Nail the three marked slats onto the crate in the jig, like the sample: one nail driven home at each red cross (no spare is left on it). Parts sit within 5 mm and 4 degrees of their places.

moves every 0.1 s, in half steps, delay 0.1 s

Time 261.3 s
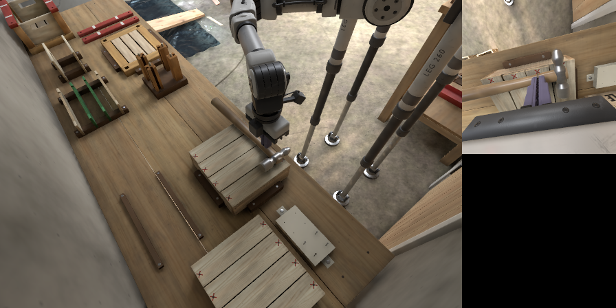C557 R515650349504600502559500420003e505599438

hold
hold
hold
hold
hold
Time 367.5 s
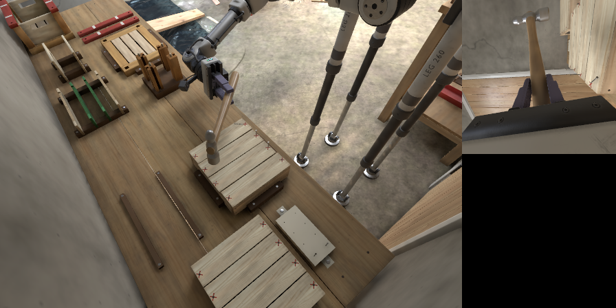C557 R491629373551490415495599485030e528604477

R497496490e496510492
Re500508497
hold
hold
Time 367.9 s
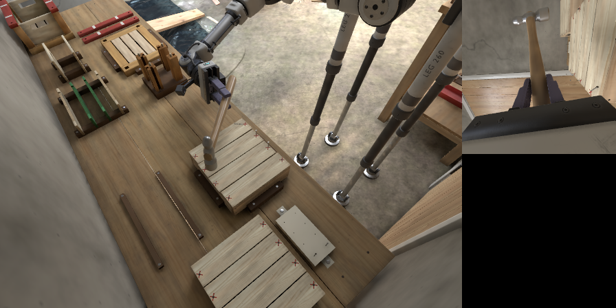C557 R489629371552490415495599485030e526604475

hold
R516448499476500502500
R524430498468500504500
R497556488512498497500
R460696481565500488500e448486443
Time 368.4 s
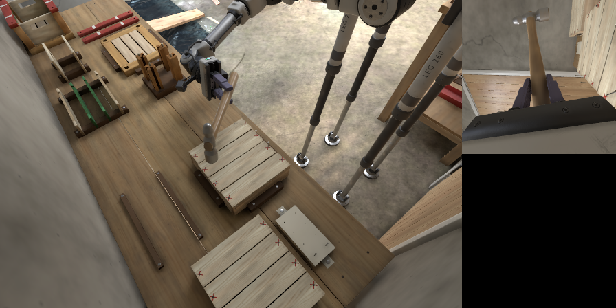C557 R492621370552482417493596475030e528606476

R470630483544500490500e464482462
R506446495481500506500e511496513
R536350509450502511500e542506548
R533352519447500511500e543514543
